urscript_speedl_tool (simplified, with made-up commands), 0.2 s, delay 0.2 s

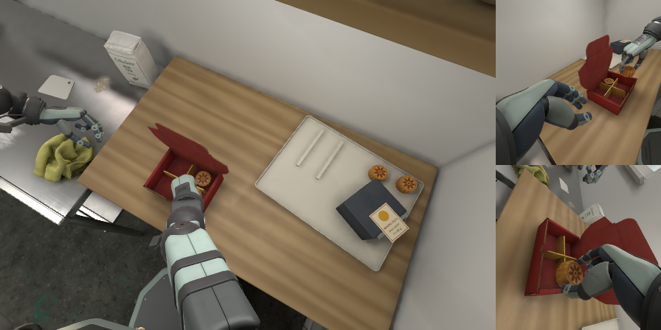R -163 636 155, 6 99 8, -42 -5 91, 29, tips 12 12 104, 13 69 105, 5 37 55, -8 35 49. L -407 576 282, 38 77 -51, -80 0 -60, 15, tips 12 -25 104, 20 -53 105, 5 -53 106, -8 -34 55. Base. Camera 1522, -2 94 35, 100 2 0

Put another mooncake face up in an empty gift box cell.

right: speedl(in_tool([-0.003, -0.005, -0.001, 0.00, 0.00, 0.00]), a=5)
right: rq_move(210)
right: set_thumb([0.000, 0.000, 0.000])
right: set_index([0.000, 0.000, 0.000])
right: set_middle([0.000, 0.000, 0.000])
right: set_ring([0.000, 0.000, 0.000])
left: speedl(in_tool([0.004, -0.002, 0.001, 0.00, 0.00, 0.00]), a=5)
left: rq_move(207)
left: set_thumb([0.000, 0.000, 0.000])
left: set_index([0.000, 0.000, 0.000])
left: set_middle([0.000, 0.000, 0.000])
left: set_ring([0.000, 0.000, 0.000])
set_base([0.000, 0.000, 0.00])
